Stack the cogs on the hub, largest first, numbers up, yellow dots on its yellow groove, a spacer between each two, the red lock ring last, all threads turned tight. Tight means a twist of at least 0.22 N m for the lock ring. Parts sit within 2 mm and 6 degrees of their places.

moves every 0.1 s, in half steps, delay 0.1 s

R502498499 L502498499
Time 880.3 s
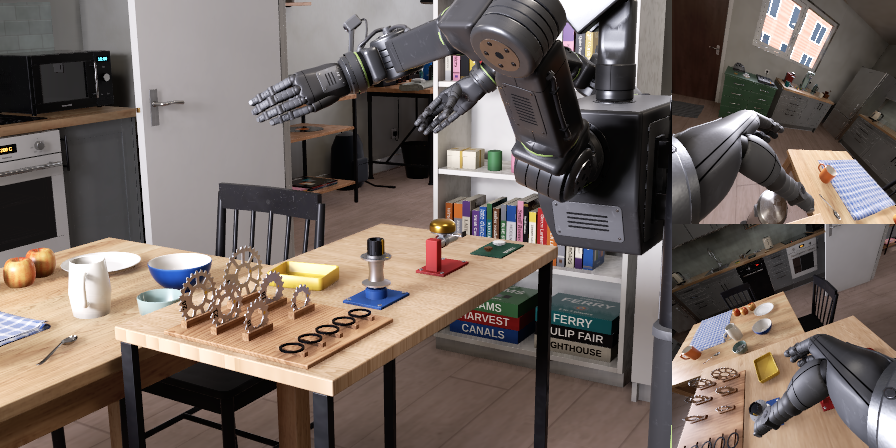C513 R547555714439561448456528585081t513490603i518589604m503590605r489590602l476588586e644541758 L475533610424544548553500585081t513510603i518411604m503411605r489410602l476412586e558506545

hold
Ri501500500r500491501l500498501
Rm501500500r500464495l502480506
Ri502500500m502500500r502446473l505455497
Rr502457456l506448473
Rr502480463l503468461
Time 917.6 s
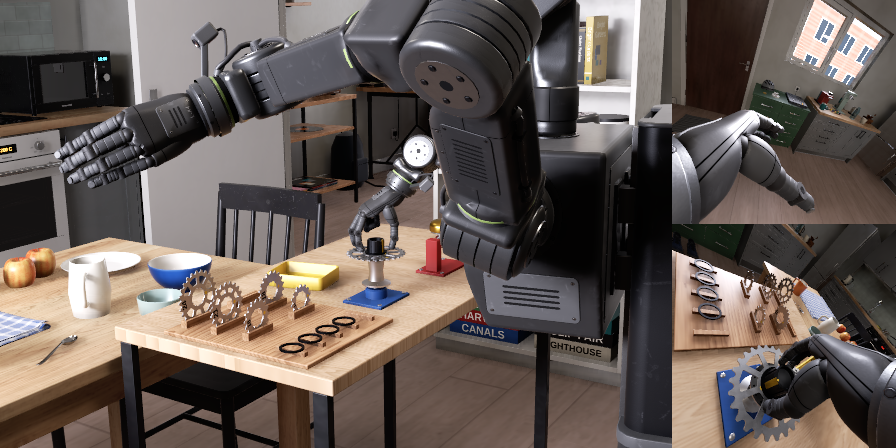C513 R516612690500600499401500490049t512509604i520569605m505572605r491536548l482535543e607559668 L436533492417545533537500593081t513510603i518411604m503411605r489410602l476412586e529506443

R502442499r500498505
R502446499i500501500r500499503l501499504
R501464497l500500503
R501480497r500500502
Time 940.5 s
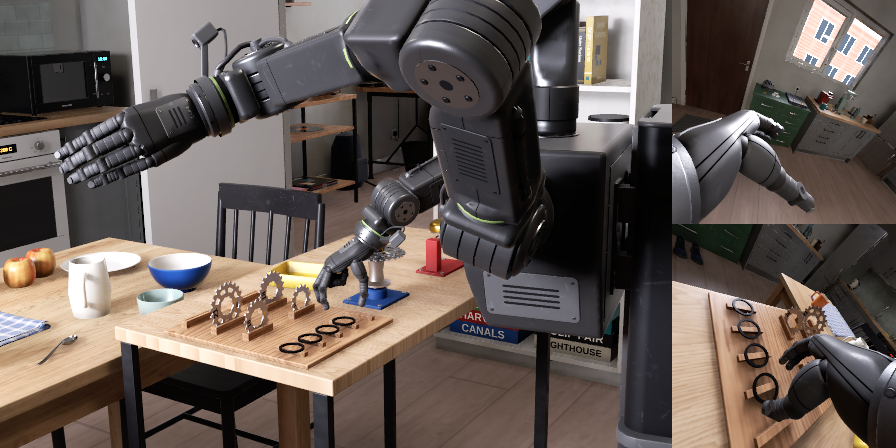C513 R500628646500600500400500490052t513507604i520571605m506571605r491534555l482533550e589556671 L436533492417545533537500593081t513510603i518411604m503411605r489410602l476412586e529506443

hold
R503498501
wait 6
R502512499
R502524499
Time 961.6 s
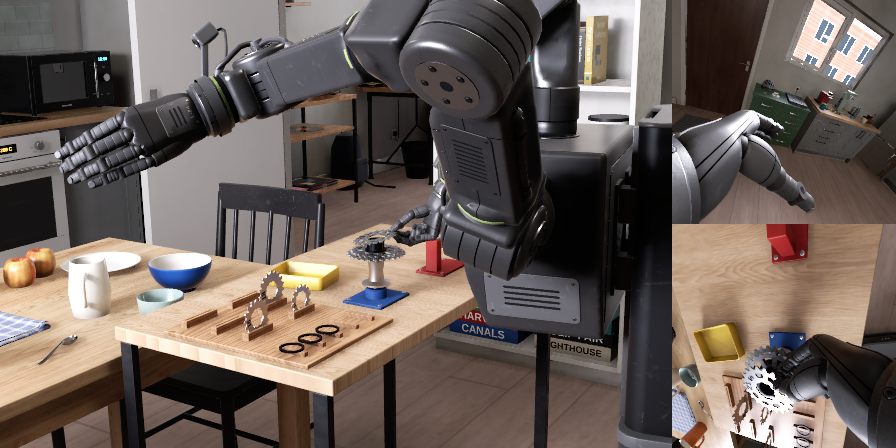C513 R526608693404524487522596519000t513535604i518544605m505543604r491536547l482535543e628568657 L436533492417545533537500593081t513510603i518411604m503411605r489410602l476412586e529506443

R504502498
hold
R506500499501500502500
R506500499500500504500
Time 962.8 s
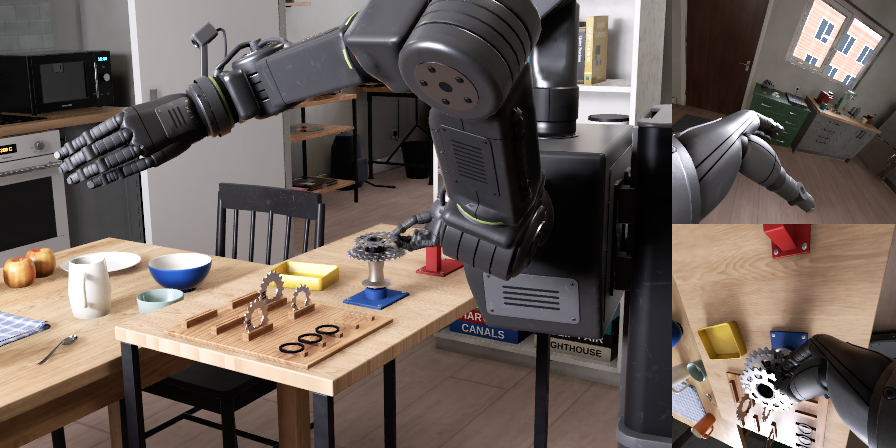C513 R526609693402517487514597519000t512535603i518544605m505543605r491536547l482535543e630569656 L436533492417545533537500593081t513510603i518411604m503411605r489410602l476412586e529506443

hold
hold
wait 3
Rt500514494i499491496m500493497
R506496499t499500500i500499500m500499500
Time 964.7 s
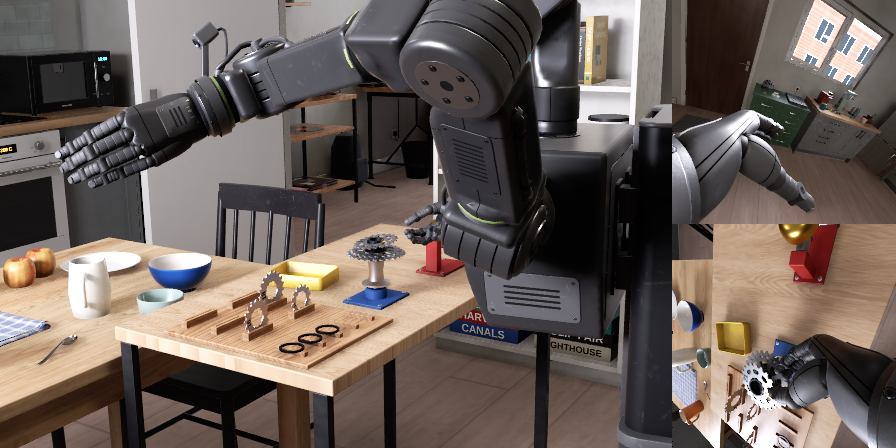C513 R534606694407520470502586550019t512524604i520555605m505555605r492534552l482533547e635574650 L436533492417544533537500593081t513510603i518411604m503411605r489410602l476412586e529506443

R495486498561454509500t500485500i500515500m500514500r500500502l500500501
R495486498561454509500l500500501
R496486497561454509500r500500502l500500501
R496484497563456508500l500500501
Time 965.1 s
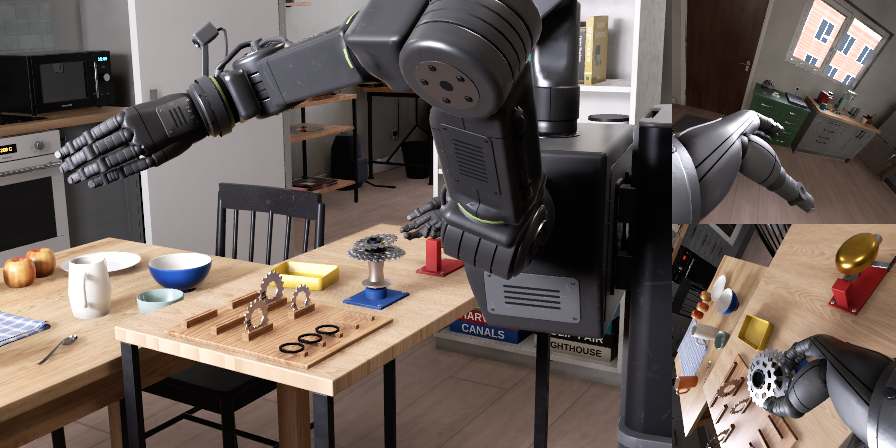C513 R533604693416529454481563576047t512510604i520569605m505569605r492534554l482533548e635577650 L436533492417544533537500593081t513510603i518411604m503411605r489410602l476412586e529506443

R496484497563456508500r500500501l500500501
R495484496563454508500l501500501e489524501
R494484496561454509500l501500501e487526502
R493484495561454509500e486524503
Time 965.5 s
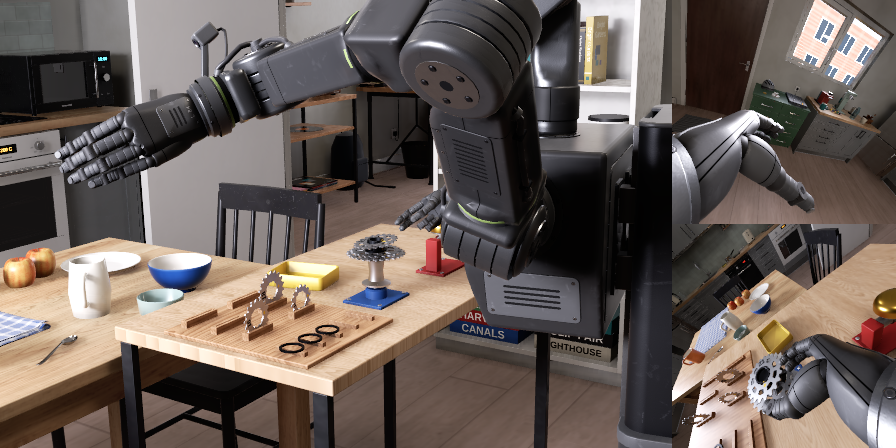C513 R532601693428544446456531584048t512509604i520570605m505569605r492534555l482533549e634580650 L436533492417545533537500593081t513510603i518411604m503411605r489410602l476412586e529506443

R493484495560454507500l500500501e483518506
R490484494560454503500e480512510
R483488493557452498500e472494524
R474492493555450490500e464478534
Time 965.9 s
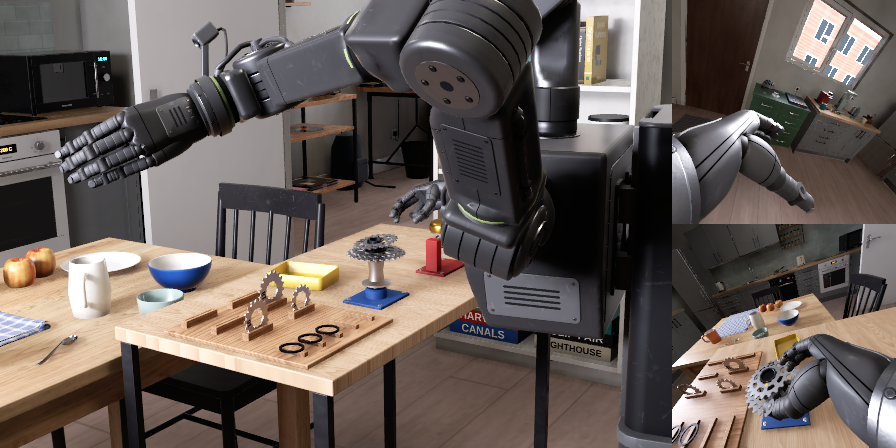C513 R531600692440559447436504577048t512509604i520570605m505569605r492534555l482533550e631583651 L436533492417544533537500593081t513510603i518411604m503411605r489410602l476412586e529506443

R467496492554448483500e458448546
R465496493553448480500e459424548
R464496491553448480500e455412548
R464496491553448480500e453420540
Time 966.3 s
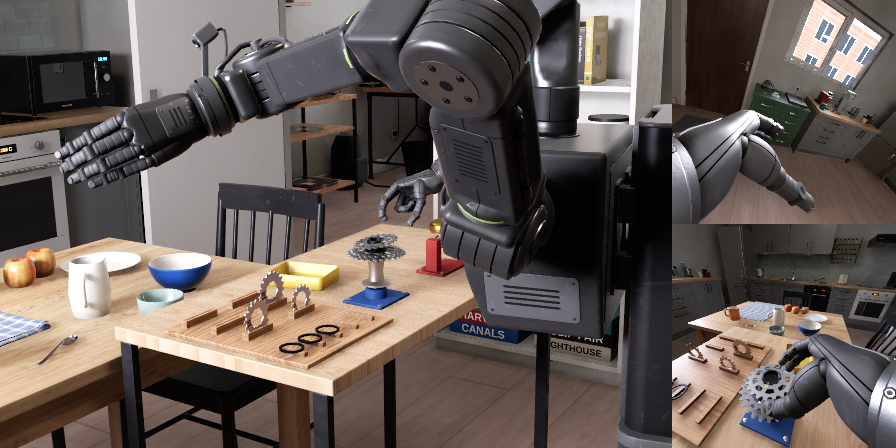C513 R526600691465583456413490548048t512509604i520570605m505569605r492534555l482533550e623571660 L436533492417545533537500593081t513510603i518411604m503411605r489410602l476412586e529506443

R463498490553448480500e449434535
R462498488553448480500
R462500488553448480500
R465498489551448481500
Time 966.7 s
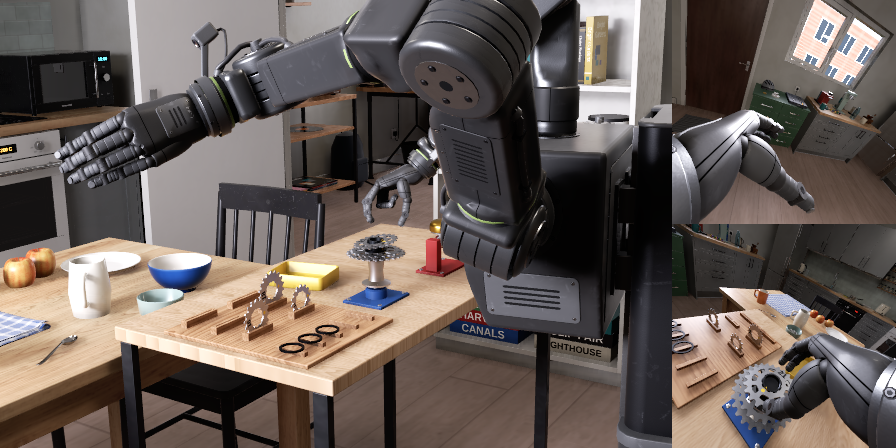C513 R520601691488596477402491515048t512509604i520570605m505569605r492534555l482533550e614561665 L436533492417545533537500593081t513510603i518411604m503411605r489410602l476412586e529506443

R470498490545454483500
R478500491538464487500
R487500493523478493500
R495498496512490496500
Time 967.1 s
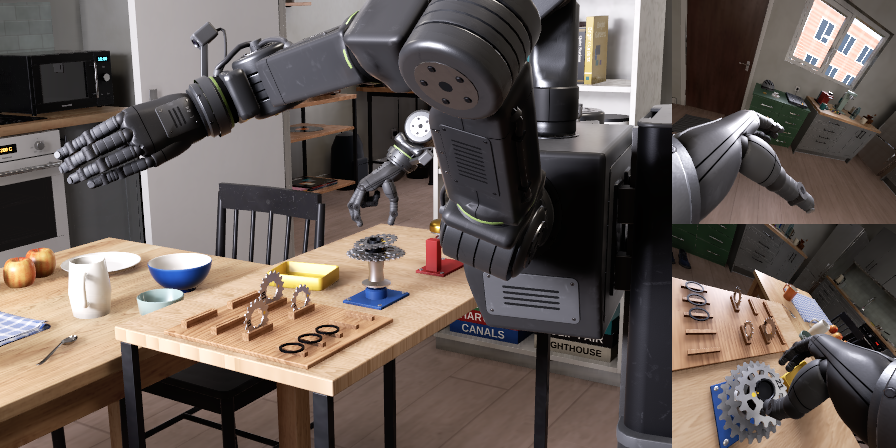C513 R515601690499600499400499491048t512509604i520570605m505569605r492534555l482533550e607557667 L436533492417545533537500593081t513510603i518411604m503411605r489410602l476412586e529506443

hold
hold
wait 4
R504508498500500504500
R506518499499498507500
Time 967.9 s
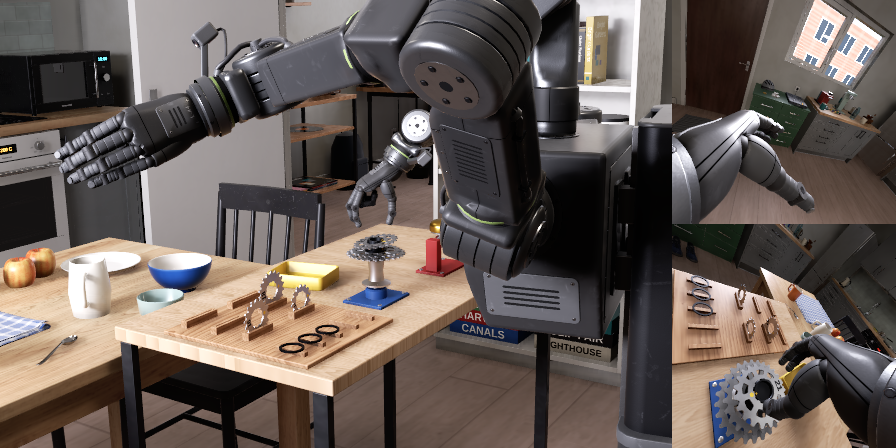C513 R515601690500600500401500490048t512509604i520570605m505569605r492534555l482533550e607557668 L436533492417545533537500593081t513510603i518411604m503411605r489410602l476412586e529506443

R509526500498498510500
R509526500498498510500
R506524499
R504518498
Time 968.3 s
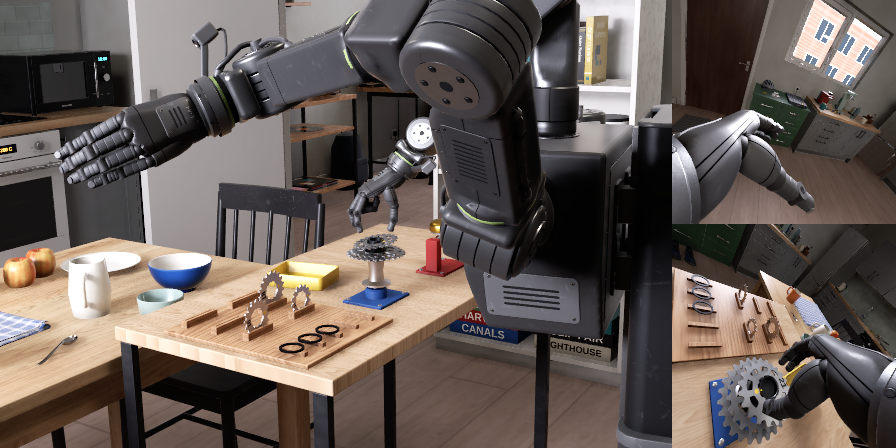C513 R516605690495600499401494489048t512509604i520570605m505569605r492534555l482533550e610559667 L436533492417544533537500593081t513510603i518411604m503411605r489410602l476412586e529506443

R502512499
R502510499
R501508497
R501506497
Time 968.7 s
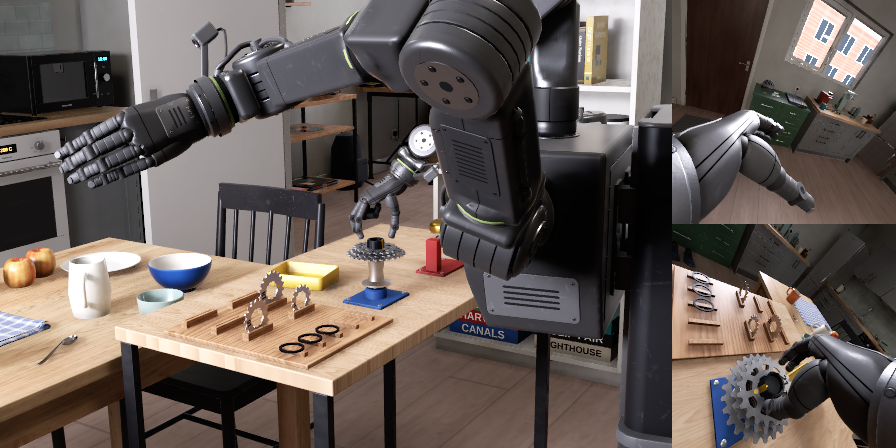C513 R516608690494600499401494488048t512509604i520570605m505569605r492534555l482533550e610559667 L436533492417545533537500593081t513510603i518411604m503411605r489410602l476412586e529506443

R501500497
R502494499
R502478499
R502468499
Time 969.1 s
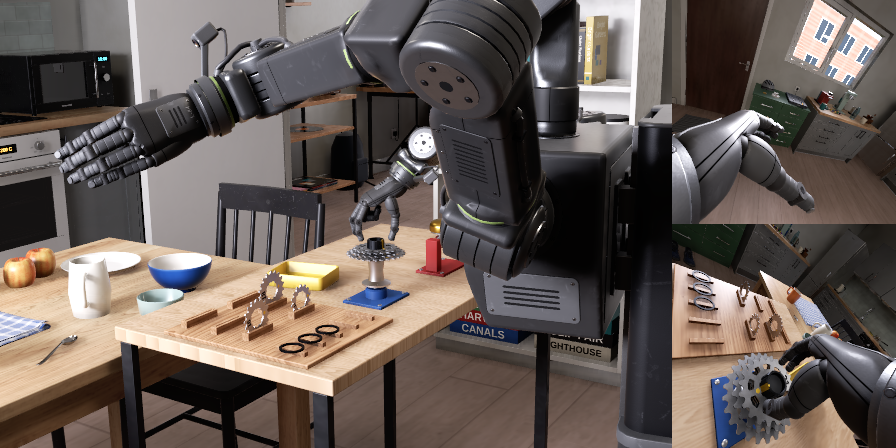C513 R516608690494600499401494488048t512509604i520570605m505569605r492534555l482533550e610559667 L436533492417545533537500593081t513510603i518411604m503411605r489410602l476412586e529506443

R501470497
hold
hold
hold
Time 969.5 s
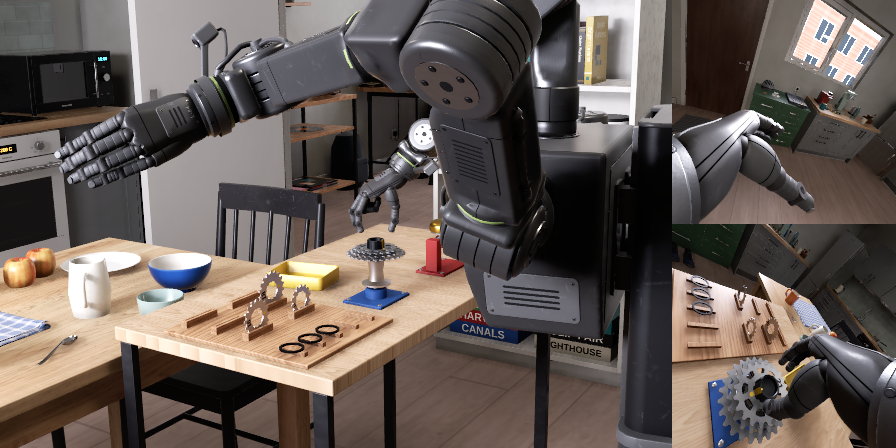C513 R516604690494600499401494489048t512509604i520570605m505569605r492534555l482533550e610559667 L436533492417544533537500593081t513510603i518411604m503411605r489410602l476412586e529506443

hold
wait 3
R494496479t500498500i500502500m500502500
R483496455
R467496418501500497500
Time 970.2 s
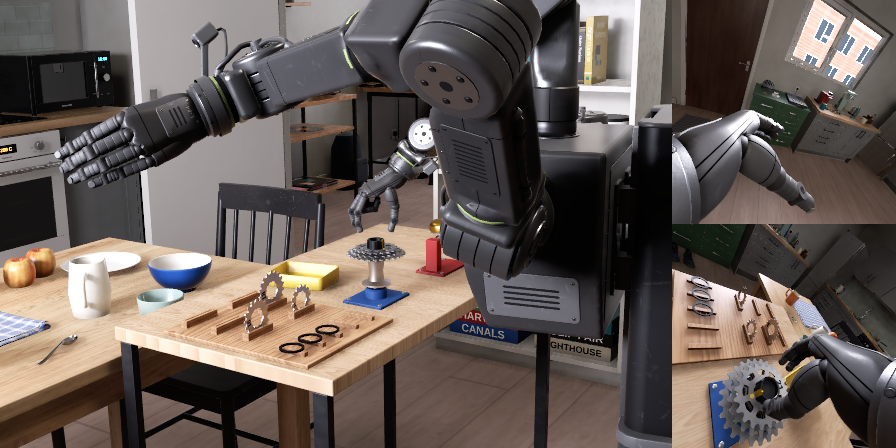C513 R515604688494600499401494488051t512508604i520571605m505571605r492534555l482533550e610559667 L436533492417544533537500593081t513510603i518411604m503411605r489410602l476412586e529506443

R456502392
R449516375500500496500
R449532374
R449546375500500496500
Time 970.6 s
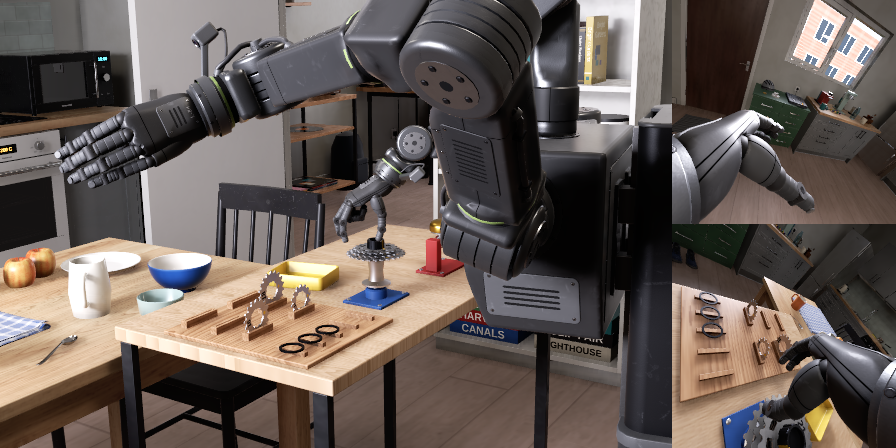C513 R507606668497600500401497489052t512507604i520572605m505571605r492534555l482533550e605557668 L436533492417545533537500593081t513510603i518411604m503411605r489410602l476412586e529506443

R450556377
R451560379501502497500e409478511
R454562380499502498500e403478507
R458564391499502498500e398488503
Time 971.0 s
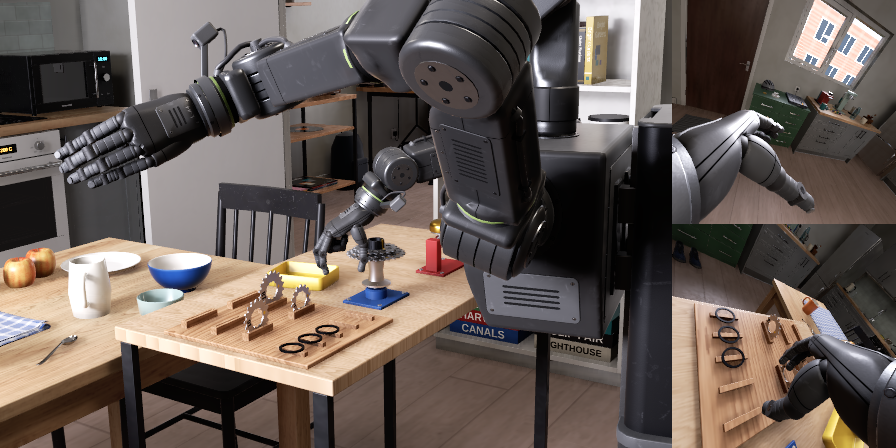C513 R498616648499600501401499489052t512507604i520572605m505571605r492534555l482533550e591553670 L436533492417544533537500593081t513510603i518411604m503411605r489410602l476412586e529506443

R464564408499500498500
R478554439499500498500
R490542467
R499526489
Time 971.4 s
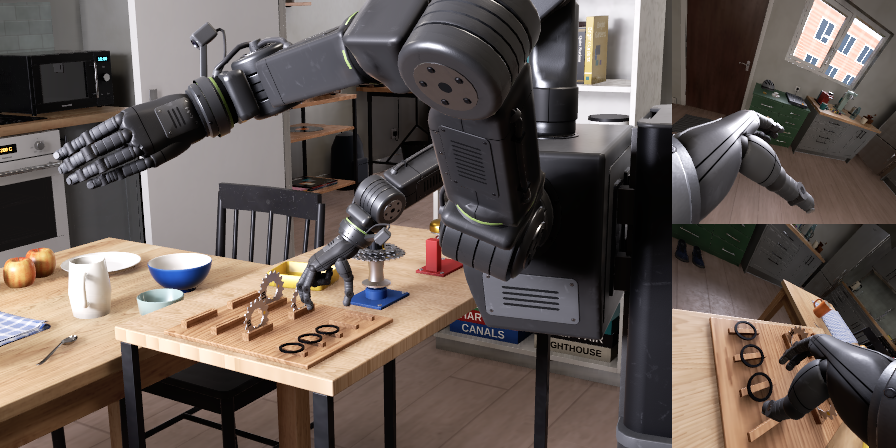C513 R493626635500600500401500490052t512507604i520572605m505571605r492534555l482533550e578554670 L436533492417545533537500593081t513510603i518411604m503411605r489410602l476412586e529507443

hold
hold
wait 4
R501498502
hold
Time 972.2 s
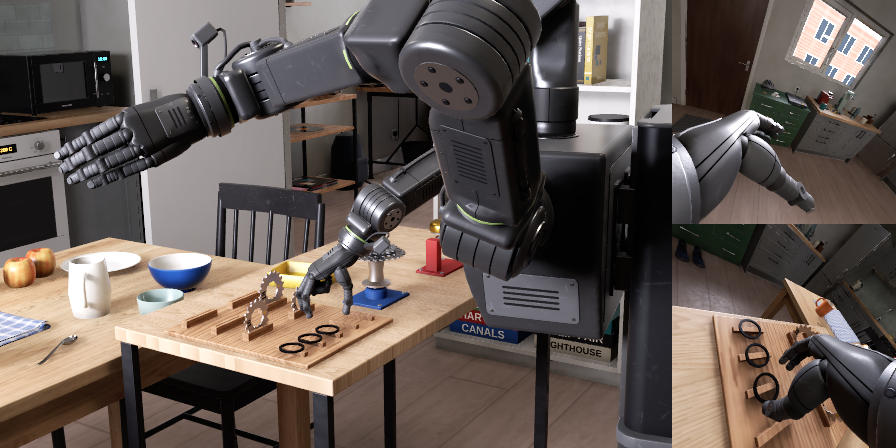C513 R493628635500600500401500490052t512507604i520572605m505571605r492534555l482533550e577555670 L436533492417545533537500593081t513510603i518411604m503411605r489410602l476412586e529507443

hold
R503500501
hold
hold
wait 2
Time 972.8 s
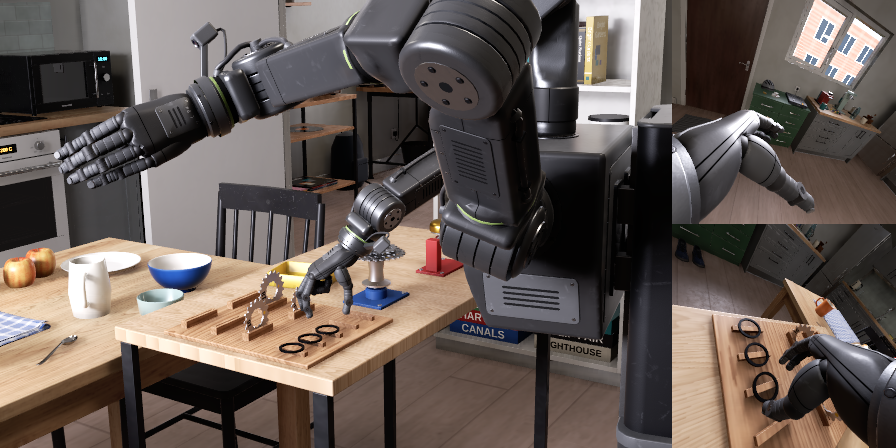C513 R493628636500600500401500490052t512507604i520572605m505571605r492534555l482533550e577555670 L436533492417545533537500593081t513510603i518411604m503411605r489410602l476412586e529507443

hold
R501510497
R501522497
R501534497
R502536499
R502530499
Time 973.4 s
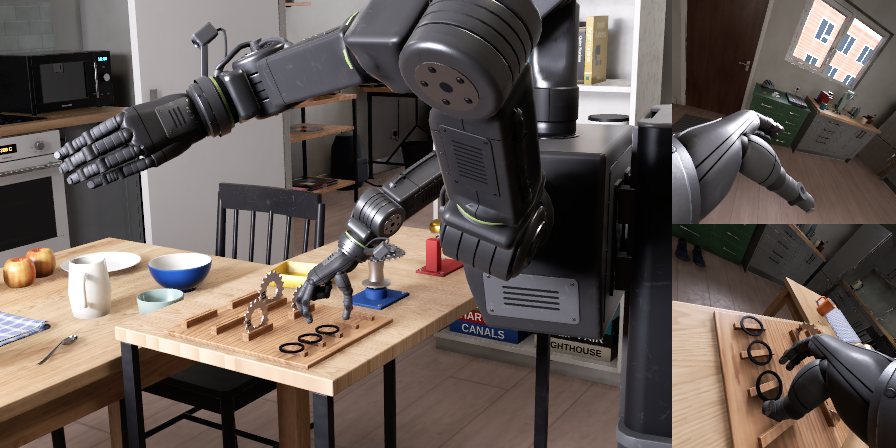C513 R493632635500600500401500490052t512507604i520572605m505571605r492534555l482533550e576557670 L436533492417545533537500593081t513510603i518411604m503411605r489410602l476412586e529507443

R502522499
hold
hold
hold
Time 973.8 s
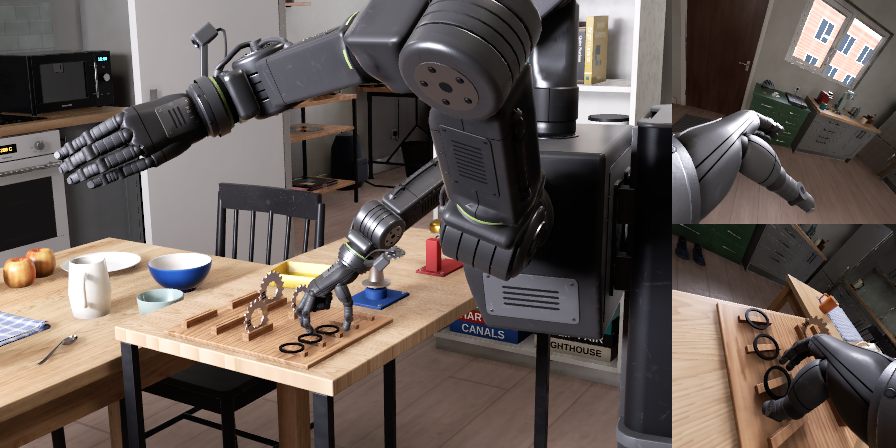C513 R493636635500600500401500490052t512507604i520572605m505571605r492534555l482533550e575558670 L436533492417545533537500593081t513510603i518411604m503411605r489410602l476412586e529507443

Rt500504500i500497500m500497500
Rt500506500i500495500m500495500
Ri500495500
Rt500505500i500495500m500495500
Rt500501500i500499500m500499500
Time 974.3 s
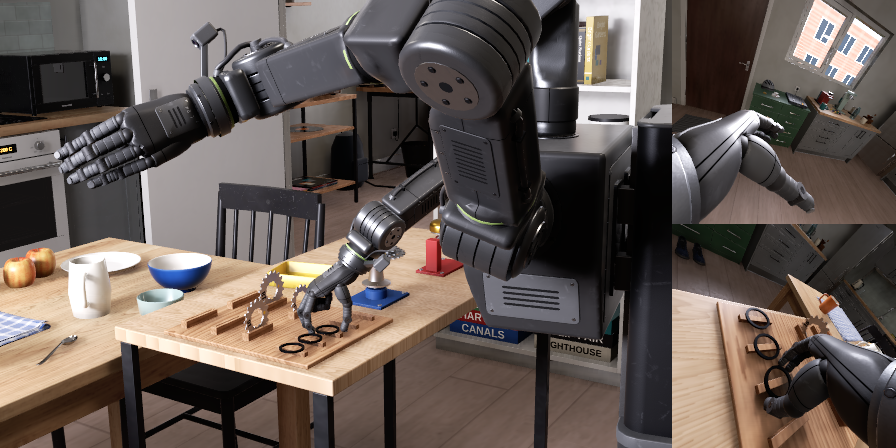C513 R493636635500600500401500490041t512513604i520566605m505566605r492534555l482533550e575558670 L436533492417545533537500593081t513510603i518411604m503411605r489410602l476412586e529507443

Rt501507500i500497500m500497500r500500499l500500499
Rt501514498i500494499m500494499r500500497l500500498
Rt501518497i499492499m500492498l501500498
Ri499492499m500492498l501501498
Rt501517497i499490499m500490498r500500498l501501498
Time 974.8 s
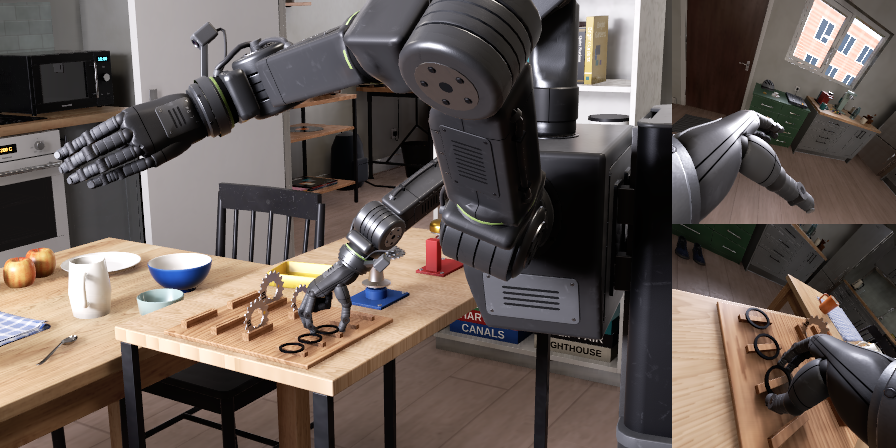C513 R493636635500600500401500490037t513515604i520565605m505565605r492534553l482533548e575558670 L436533492417545533537500593081t513510603i518411604m503411605r489410602l476412586e529507443

Rt501515497i499491499r500500498
Rt501514497i500492499m500492498r500500498l500500498
Rt501512498i500494499m500494499r500500498l500500498
Rt500510498i500495499r500500498
Rt500508499i499496499m500496499r500501498l500500498
R502492499t500506499i499497500m500497499
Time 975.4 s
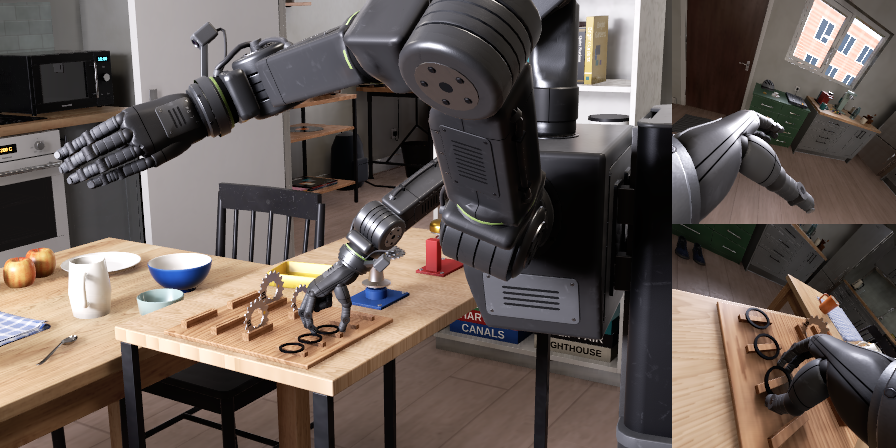C513 R493636635500600500401500490037t512514604i520564605m505565605r492534549l482534545e575558670 L436533492417545533537500593081t513510603i518411604m503411605r489410602l476412586e529507443

R504482503t501505499i499498500
R506460512t501506499r500500501l500500501
R512440528t501508499i500497499m500496499
R524424551503500501500t500510499i500496499m500495499r500501500l500501500
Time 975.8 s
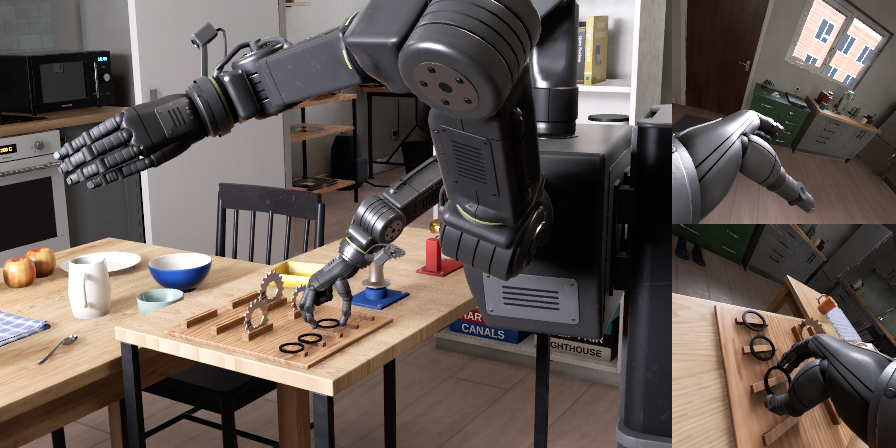C513 R493630637500600500401500490038t513514604i520564605m505565605r492535549l482534545e578556670 L436533492417545533537500593081t513510603i518411604m503411605r489410602l476412586e529507443

R534418570504500500500r500501499
R541420589507500501500t500512498i499494499m500494498r500501498l500501499
R546426598t501513498m500493499l500500499
R547432604504500500500t501514497i499493499m500493498
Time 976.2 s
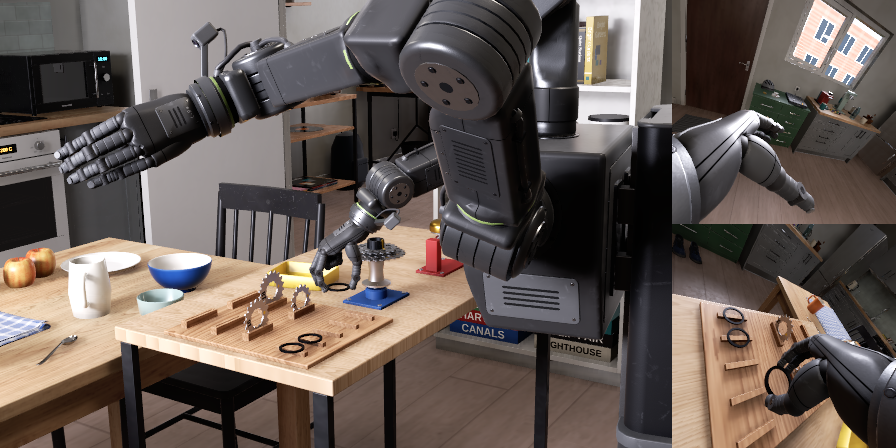C513 R500617651500600503401500490037t512514604i520564605m505564605r492536548l482535544e593554670 L436533492417544533537500593081t513510603i518411604m503411605r489410602l476412586e529507442

R548434606506500499500t501514498i500494500
R549442608507500501500t501513498
R549450609507500501500
R549464608506500499500t501511498i499495499m500494499
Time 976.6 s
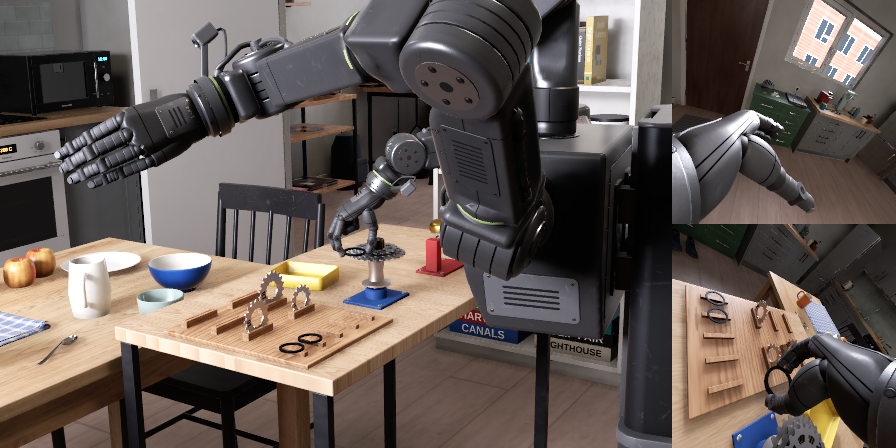C513 R507608668499600506401500490037t513515604i520564606m505564605r492536547l481535543e603556669 L436533492417544533537500593081t513510603i518411604m503411605r489410602l476412586e529507443

R546478602506500499500t501510498m500495499
R537494585506500499500t500509499i499496499
R529506566
R521512545504502500500
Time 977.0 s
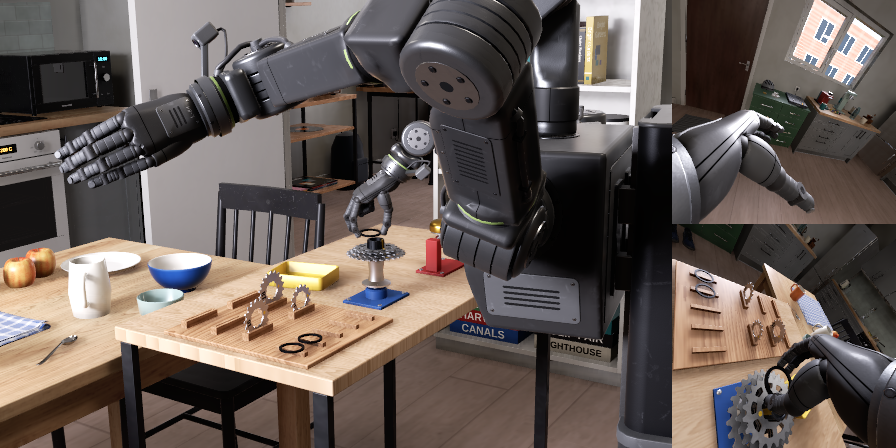C513 R515605686499600509401500489038t512514604i520564605m505565605r492536547l481535543e609558667 L436533492417544533537500593081t513510603i518411604m503411605r489410602l476412586e529507443

R516512530t501511499
hold
R505502504502500499500t501511498
Rt501510498
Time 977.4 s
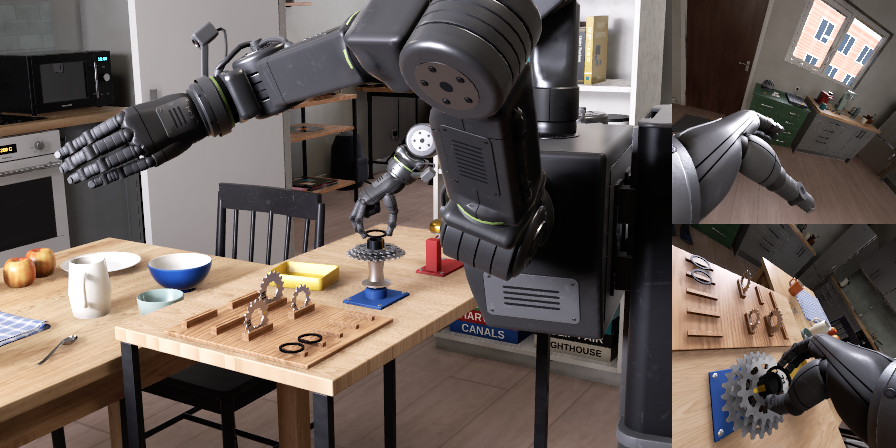C513 R516606690499599510400500490037t513514605i520564605m505565605r492536547l481535543e610559667 L436533492417545533537500593081t513510603i518411604m503411605r489410602l476412586e529507443

hold
Rt500509499
Rt500510499
Rt500511499i499495500m500494499
Rt501512498
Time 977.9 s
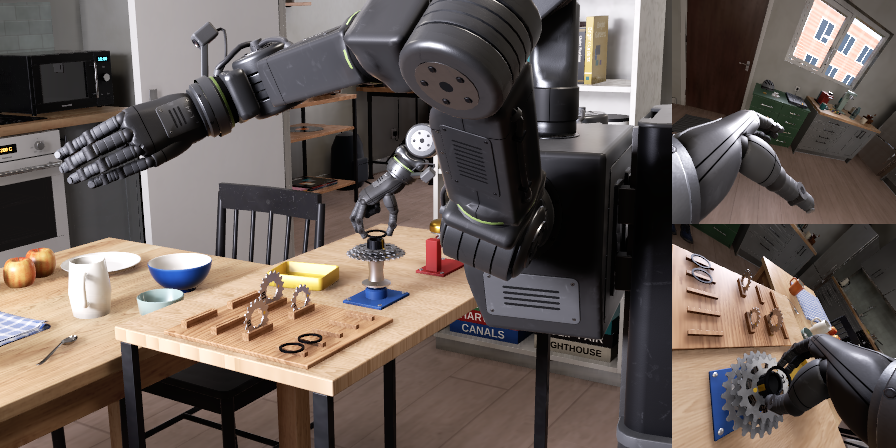C513 R517606690500599510400501490038t512514605i520564605m505565605r492536547l481535543e610559667 L436533492417545533537500593081t513510603i518411604m503411605r489410602l476412586e529507443

R501498497t501511498
Rt501509498m500495499
Rt500508499i500496499m500496499
Rt500507499
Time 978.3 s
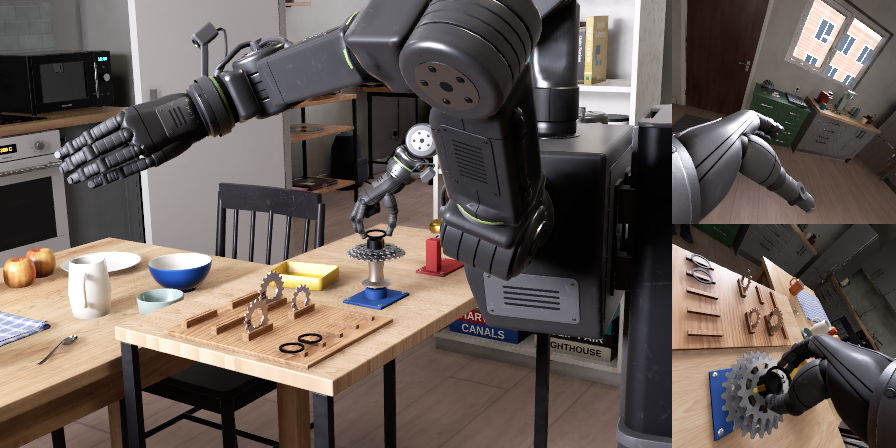C513 R516606690500599510400501490037t513514604i519564606m505565605r492536547l481535543e610559667 L436533492417545533537500593081t513510603i518411604m503411605r489410602l476412586e529507443

Rr500500501
Rt500510499m500495499
Rt501511498i500495499r499500500
Rm500494498
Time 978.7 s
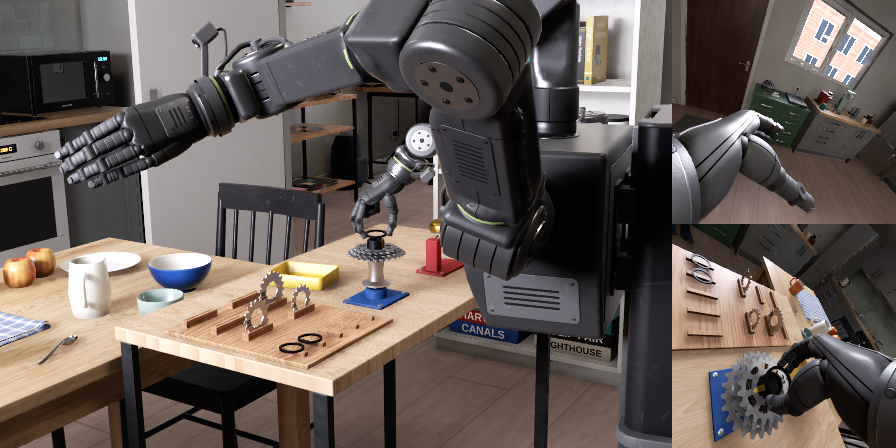C513 R516606690500599510400501490038t512514604i520564605m505565605r492536548l481535543e610559667 L436533492417545533537500593081t513510603i518411604m503411605r489410602l476412586e529507443

hold
Rm500494499
hold
Rt500512498i499495500r500501499
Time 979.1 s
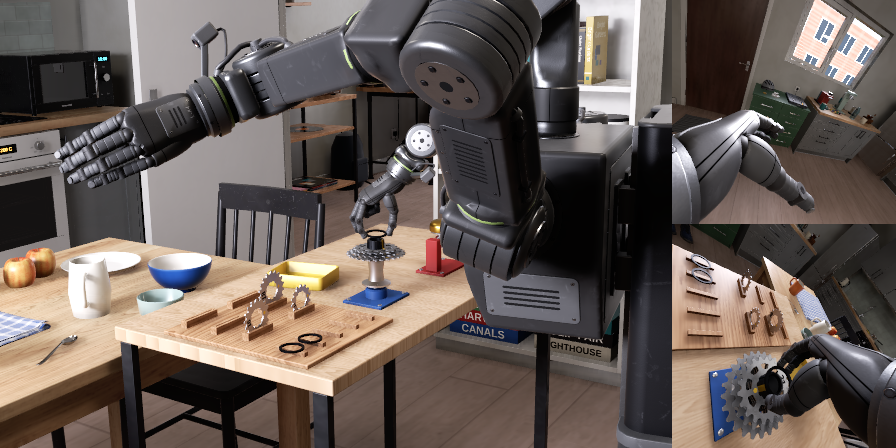C513 R516606690500599510400501490037t513514604i520564605m505564605r491536548l481535543e610559667 L436533492417545533537500593081t513510603i518411604m503411605r489410602l476412586e529507443

hold
hold
R501500497t501510498i499495499
R501504497t501510499m500495499
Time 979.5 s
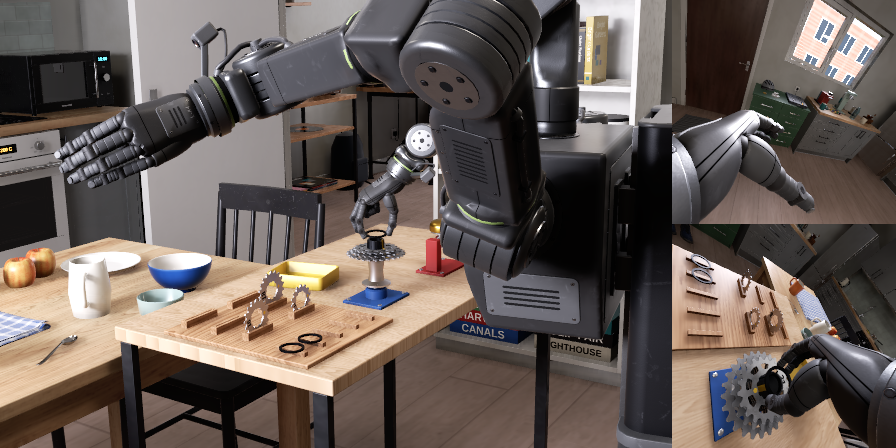C513 R516606690500599510400501490037t512515604i520564606m505565605r491537547l481535543e610559667 L436533492417545533537500593081t513510603i518411604m503411605r489410602l476412586e529507443

R501508497503498501500t501509499i499496499
R501508497
R501506497t501510499
R501506497
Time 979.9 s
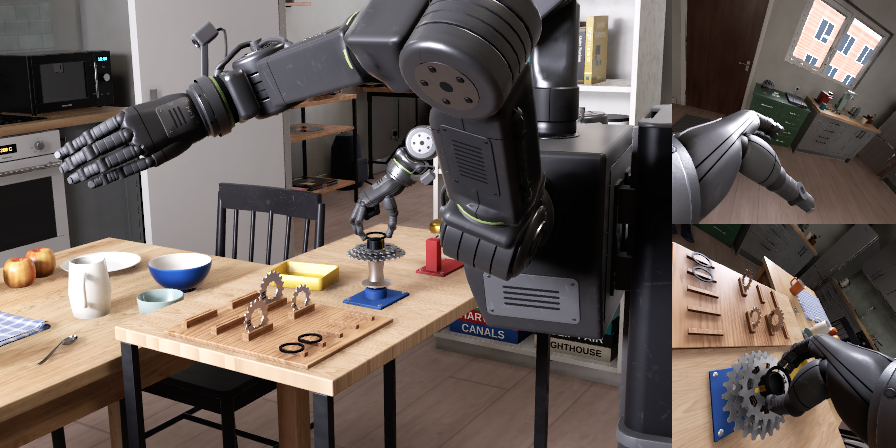C513 R516608690499599511401500489038t512514604i519564605m505565605r491537547l481535543e610559667 L436533492417545533537500593081t513510603i518411604m503411605r489410602l476412586e529507443

R502504499t501511499
R502504499
hold
R502500499t500509499
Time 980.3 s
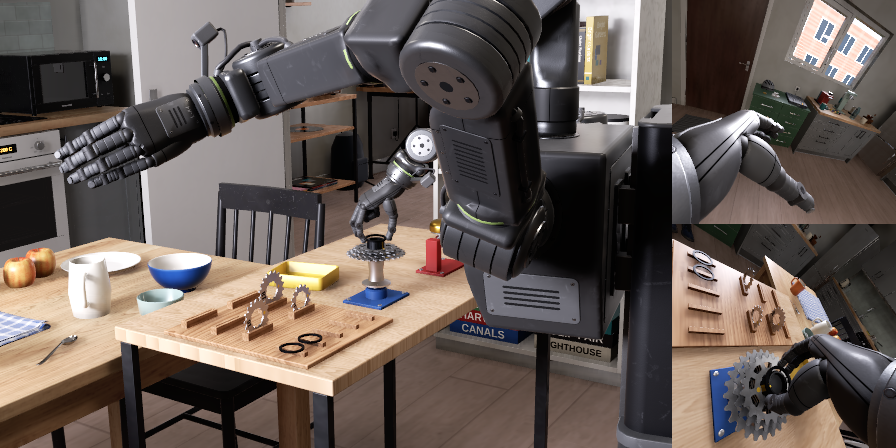C513 R516609690499599512401501489037t513514605i519564605m505565605r491537547l481535543e610559667 L436533492417545533537500593081t513510603i518411604m503411605r489410602l476412586e529507443

R501500502496500500500i500496500
R501500502493500499500t500508499r500499500
R501502502488500499500i500497500m500496499
R501502502486500498500t500507499r500499501
